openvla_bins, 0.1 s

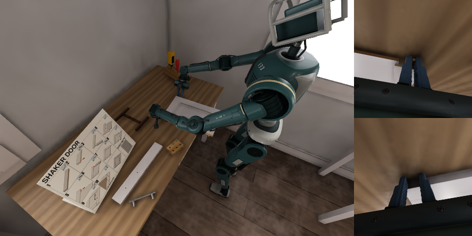R 20 -177 1351, -18 87 46, 91 33 -26, 24. L -93 6 1187, 17 25 95, -91 -33 25, 6. Base. Camera 1719, 2 -66 -75

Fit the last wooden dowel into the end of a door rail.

130 126 130 128 128 128 55 127 130 126 128 128 128 49 128 128 128
